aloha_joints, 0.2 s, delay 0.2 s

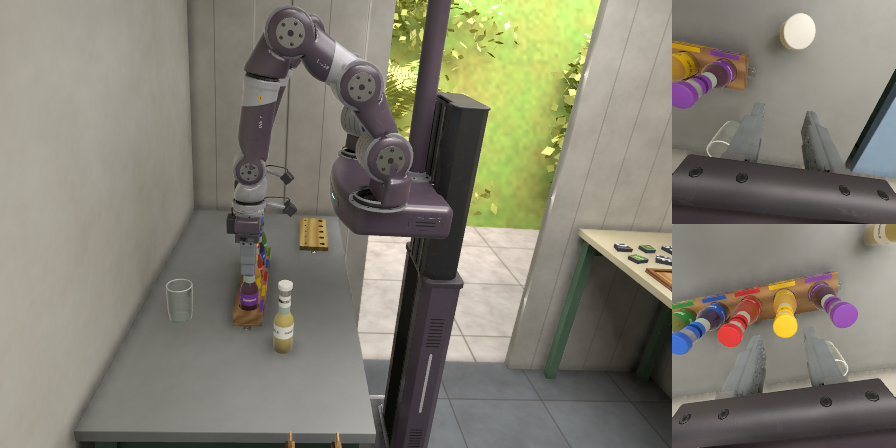R joints -35 34 12 113 0 20 35, 350 16 239, 0 0 -100, 0 100 0, 43. L joints 7 28 18 127 -1 8 -5, 340 222 226, 0 0 -100, 0 100 0, 42. Torso joints 828. Base. Camera 245 1191 744, -9 -92 -39, -99 6 8
[0.114, 0.481, 0.321, 2.209, -0.016, 0.132, -0.094, 0.45, -0.616, 0.594, 0.211, 1.980, 0.001, 0.358, 0.612, 0.46, 0.828, 0.000, 0.000, 0.000]

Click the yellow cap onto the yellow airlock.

[0.114, 0.483, 0.321, 2.208, -0.017, 0.133, -0.093, 0.45, -0.615, 0.535, 0.182, 1.993, 0.001, 0.438, 0.611, 0.46, 0.828, 0.000, 0.000, 0.000]
